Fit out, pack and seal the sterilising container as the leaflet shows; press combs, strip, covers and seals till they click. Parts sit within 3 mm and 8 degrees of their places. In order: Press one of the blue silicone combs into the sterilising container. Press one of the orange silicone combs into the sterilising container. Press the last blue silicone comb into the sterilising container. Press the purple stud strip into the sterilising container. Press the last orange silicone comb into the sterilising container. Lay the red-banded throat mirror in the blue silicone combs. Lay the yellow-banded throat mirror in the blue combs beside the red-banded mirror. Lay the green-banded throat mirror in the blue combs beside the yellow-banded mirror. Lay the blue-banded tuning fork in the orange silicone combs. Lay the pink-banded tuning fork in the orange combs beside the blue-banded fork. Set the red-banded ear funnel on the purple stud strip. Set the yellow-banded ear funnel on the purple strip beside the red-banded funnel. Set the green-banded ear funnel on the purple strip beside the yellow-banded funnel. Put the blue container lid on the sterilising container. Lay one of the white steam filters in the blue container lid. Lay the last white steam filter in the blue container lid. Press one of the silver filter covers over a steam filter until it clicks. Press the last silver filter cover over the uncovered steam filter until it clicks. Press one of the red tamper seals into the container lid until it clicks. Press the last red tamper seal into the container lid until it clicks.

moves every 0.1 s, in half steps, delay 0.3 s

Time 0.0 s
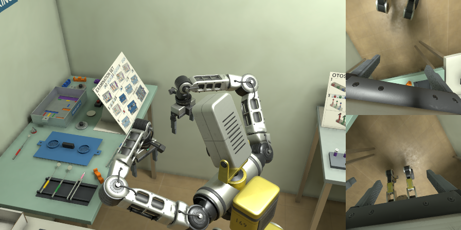C538 R505767570500600500567500574110e574725588 L463785525500600500433500426110e443741457

hold
R500496500 L500496500
R500488500e500488500 L500488500e500488500
R500478500e500476500 L500478500e500476500
R500466500e500464500 L500466500e500464500
R500458500e500460500 L500458500e500460500
R500448500e499456498 L500448500e501454502
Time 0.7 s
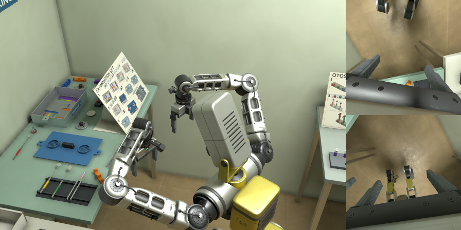C538 R505764570500600500567500574110e574723588 L463782525500600500433500426110e443739457

R500450500e499456498 L500450500e501454502
R500452500e499456498 L500452500e501456502
R500458500e500458500 L500460500e500458500
R500460500e500458500 L500460500e500458500
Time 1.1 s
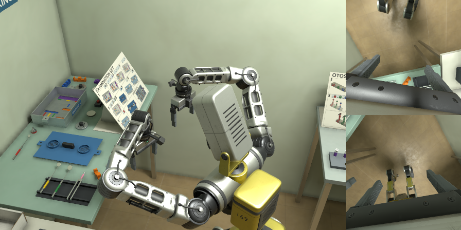C538 R505754570500600500567500574110e573714588 L463772525500600500433500426110e443730457

R500460500e500458500 L500458500e500458500
R500460500e500458500 L500458500e500460500
R500458500e500458500 L500460500e500460500
R500458500e500458500 L500458500e500458500
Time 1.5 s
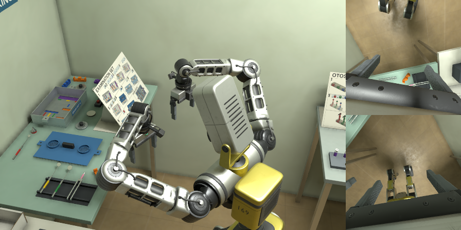C538 R505745570500600500567500574110e573705588 L463763525500600500433500426110e443721457

R500456500e500458500 L500458500e500458500
R500460500e500458500 L500460500e500460500
R500460500e500460500 L500460500e500460500
R500460500e500460500 L500460500e500460500
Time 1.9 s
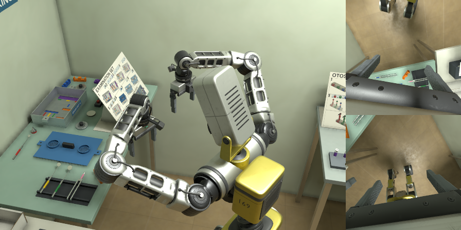C538 R505736570500600500567500574110e573696587 L463754525500600500433500426110e443712457

R500460500e500460500 L500460500e500458500
R500462500e500460500 L500462500e500460500
R500464500e500460500 L500462500e500460500
R500464500e501460502 L500462500e500462500
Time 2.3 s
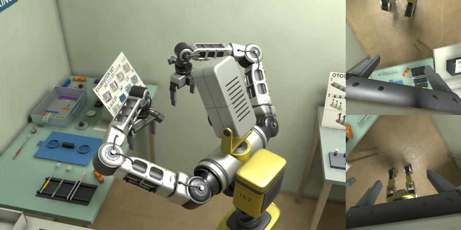C538 R505727570500600500567500574110e573687587 L463745525500600500433500426110e443703457

R500468500e500462503 L500468500e497462500
R500476500e501470504 L500478500e497470500
Re501484502 L500490500
hold
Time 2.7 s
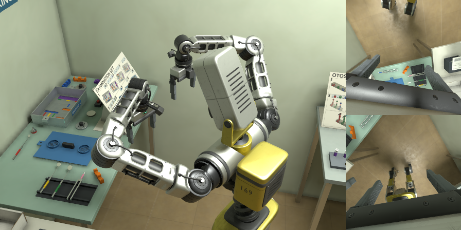C538 R505720570500600500567500574110e574679588 L463737525500600500433500426110e443695457

hold
hold
hold
R510502497500516500500 L505512493
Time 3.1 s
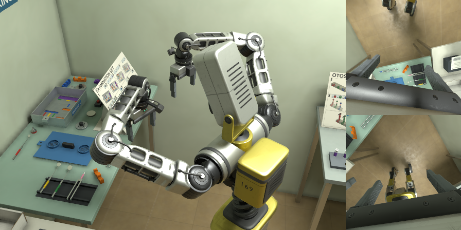C538 R505719570500600500567500574110e574677588 L463736525500600500433500426110e443693457

R521508493500532500500 L510526487500500500460
R532522489500552500500 L510532487500500500460
R543536486500566500500e543494498 L508530491500500500460
R547542485500574500500e549492496 L505520496500500500467
R548544483500578500500e547494495
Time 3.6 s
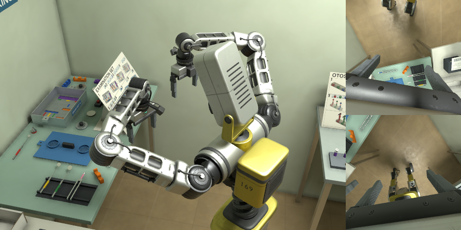C538 R508720569500600500578500563110e578677588 L465740523500600500433500426087e442695455

R548544483500578500500e546498496 L500500500
R548544483499578498500e539512507
R548544483499578498500e536520515
R548546483500578500500e535526518
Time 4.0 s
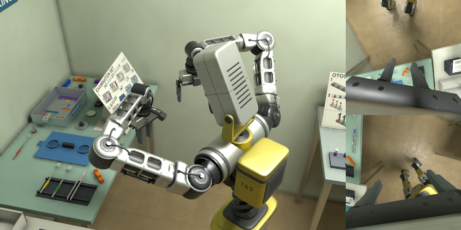C538 R517729566500600500599500513110e588675587 L465743522500600500433500426038e441696455

R548544483500578500500e534530519
R548544483500578500500e532530517
R547542485500574500500e531530516
R543540486500568500500e527524511
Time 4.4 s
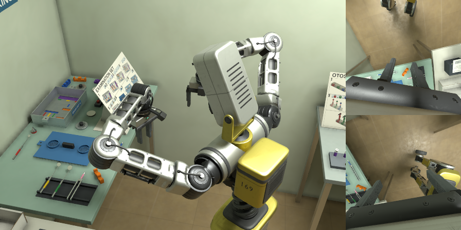C538 R528739562500600500591500458110e595681591 L465743522500600500433500426038e441696454

R532534489500554500500e521516506
R522526492500538500500e512514505
R512512495499520498500e505512503
hold
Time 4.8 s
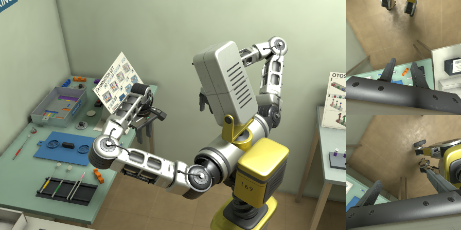C538 R537748559500600500558500418110e601686593 L465743522500600500433500426038e441696455

R500500500500500500500
hold
hold
hold
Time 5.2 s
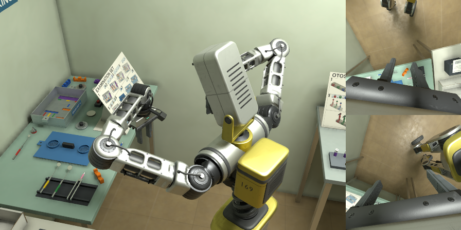C538 R539750558501600500547500412110e602687594 L465743522500600500433500426038e441696454

B503500498
B509500493
R498500501 B517500488
R497500503 B524500483
B531499478
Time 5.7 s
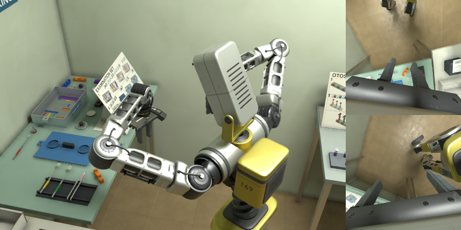C538 R539750559500600500547500412110e602687594 L465743523500600500433500426038e440696456

B537499473
B542499469
B548499465
B553498462
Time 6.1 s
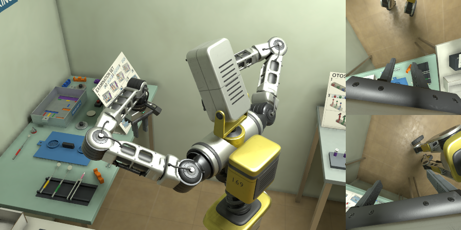C538 R535750567500600500542500409110e600687600 L459743535500600500429500430038e429696472

B558498458
B562497455
R502500501 B566497452
B569497451
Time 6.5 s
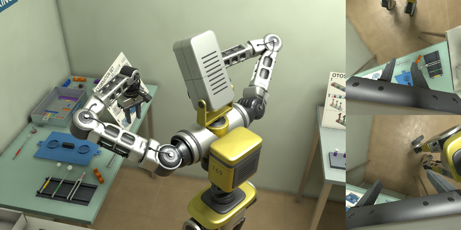C538 R529750584500600500532500405110e597687610 L451743560500600500422500438038e413696502

B571497449
B573496447
L502500501 B574496446
B574496446
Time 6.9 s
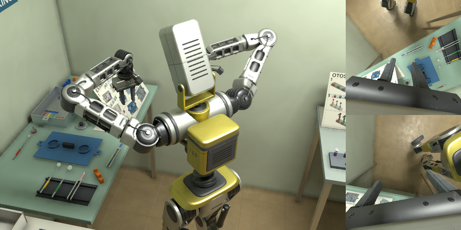C538 R525750607500600500518500402110e595687623 L443743595500600500414500449038e398696543

B574496446
B573496447
B572497448
B570497449
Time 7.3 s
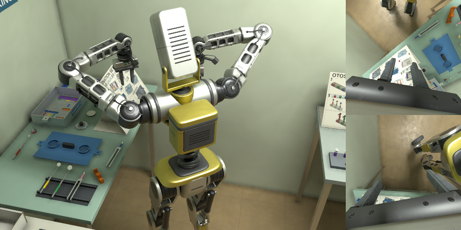C538 R523750633500600500502500400110e595687638 L440743634500600500407500464038e388696591

B567497451
B563497454
B559498457
B555498460
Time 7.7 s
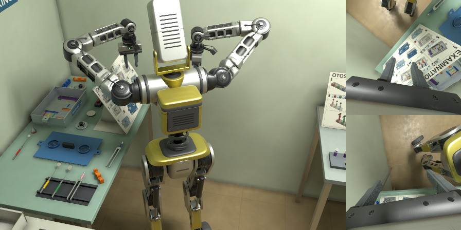C538 R525750658500600500487500401110e597687652 L444743672500600500402500479038e385696637

B551498463
B545498467
B539499472
B533500477
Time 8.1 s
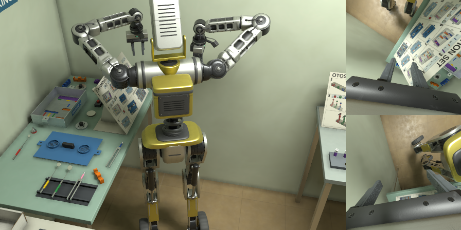C538 R530750679500600500475500403110e600687663 L451743702500600500400500491038e388696673

B526500481
B519500485
R500500498 L498498498 B513500490
hold
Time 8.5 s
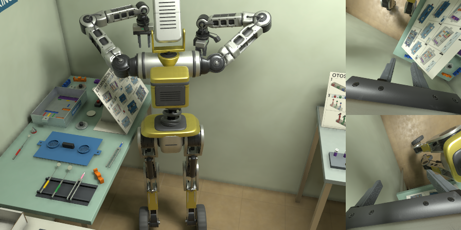C538 R535750691500600500467500406110e603687669 L458743721500600500400500499038e392696695

L498500498 B504500492
B506500482
B509500474
B508500479
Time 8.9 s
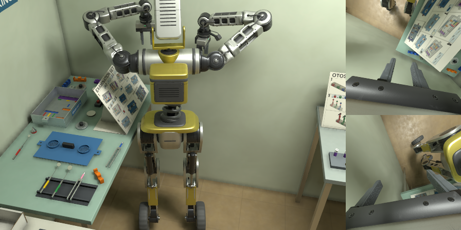C538 R536750695500600500464500407110e604687670 L460743727500600500400500502038e393696701

hold
hold
hold
hold
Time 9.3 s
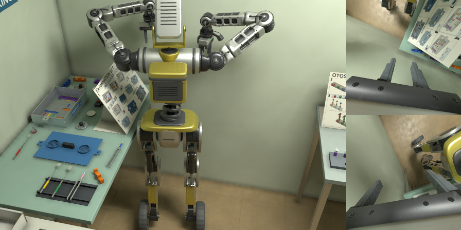C538 R540750695500600500459500409110e606687667 L466743731500600500400500508038e397696709

R500500502
hold
hold
hold
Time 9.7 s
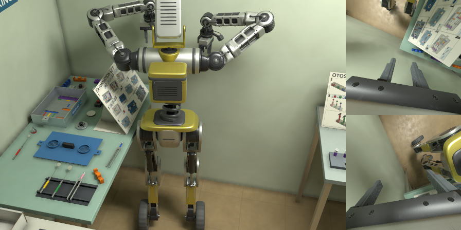C538 R540750695500600500459500409110e606687667 L466743731500600500400500507038e397696709

L482500505498496498500
L460502511498490494500
L433510518496484490500
L417520523494480486500
L407528525494476486500
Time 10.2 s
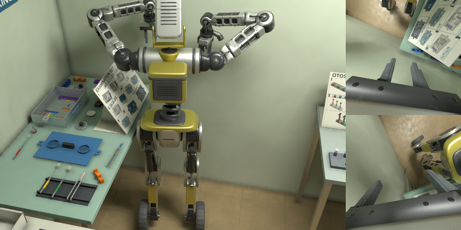C538 R540750695500600500459500409110e606687667 L463743732501600499400501505038e394698707

L405532527494476486500e436542446
L405534527492474486500e444540446
L407536527490470484500e454540451
L409540525488468484500e463538455
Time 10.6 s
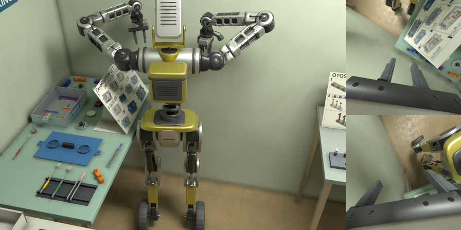C538 R540750695500600500459500409110e606687667 L445748736511599496401511490038e379707697

L411546525488466486500e471534461
L415550525486462486500e477530467
L421558524484458487500
L435566522482454487500
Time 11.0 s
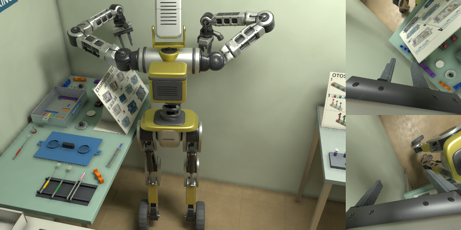C538 R540750695500600500459500409110e606687667 L426756742524597492408520467038e371715687

L452574515480450489500
L482578511480446491500
L510582504480444493500
L540582495480446495500
